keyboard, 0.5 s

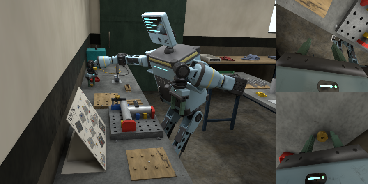R -433 631 1993, 0 100 1, -49 1 -87, 54. L 217 434 1003, 0 100 0, -41 0 91, 69. Base. Camera 649, 1 33 95, 100 -4 0

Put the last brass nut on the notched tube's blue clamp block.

R> x47
